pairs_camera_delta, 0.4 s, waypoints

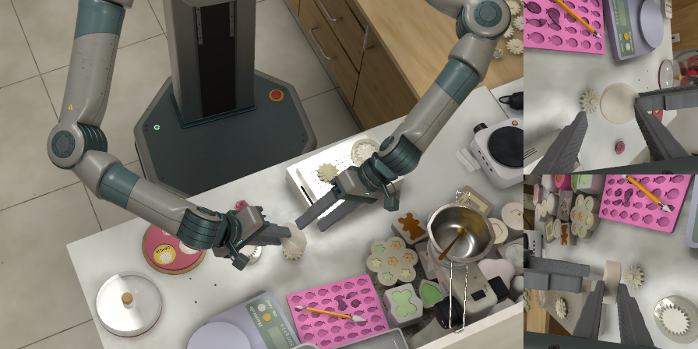R 41 135 1858, 63 11 77, -67 58 47, 20. L 113 109 1874, -66 58 47, -63 -11 -77, 70. Base. Camera 2545, 2 -49 -87

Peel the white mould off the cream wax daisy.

R: position x=+0 y=-1 z=-1 rotation rx=+0.0 ry=+0.1 rz=+0.0 grip=-10 | L: position x=+11 y=-10 z=-7 rotation rx=+0.2 ry=+0.4 rz=-0.1 | base forward=+0 left=-1 turn_left=+0.0
